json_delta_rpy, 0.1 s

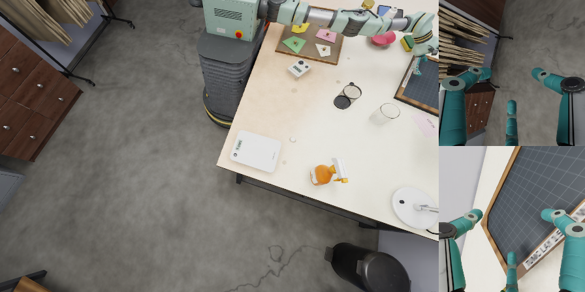R 60 -1030 825, -19 -75 -64, 16 62 -77, 104, tips 0 -60 147, 52 30 147, -52 30 146. L 343 568 889, 28 74 -61, 70 -59 -40, 73, tips 0 45 146, 39 -22 146, -39 -22 146. Base. Camera -946 -336 1625, 30 19 -94, 35 -93 -8

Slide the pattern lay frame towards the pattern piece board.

{"right": {"position": {"x": -0.5, "y": 0.1, "z": -0.2}}}
